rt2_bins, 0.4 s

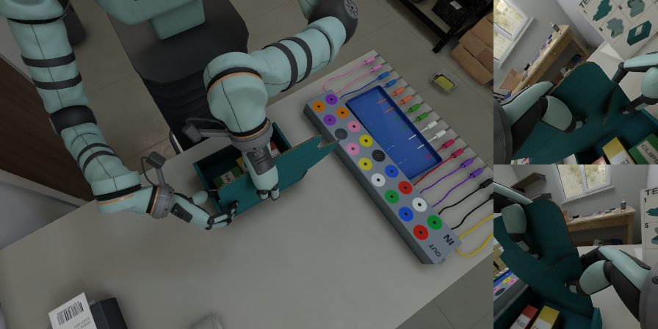R 500 -108 168, -5 86 -51, 100 6 0, 12, tips 13 28 104, 18 52 105, 4 52 106. L 511 -50 216, -6 0 -100, -100 -5 6, 14, tips 14 -27 103, 18 -53 106, 3 -54 105. Base. Camera 621 -132 697, -30 16 -94, 48 88 0

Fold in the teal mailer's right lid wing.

0 129 114 127 128 128 128 108 128 108 129 127 145 128 128 143 128 128 128 128 128 128 128 213 127 129 128 128 128 128 128 128 128 128 128 128
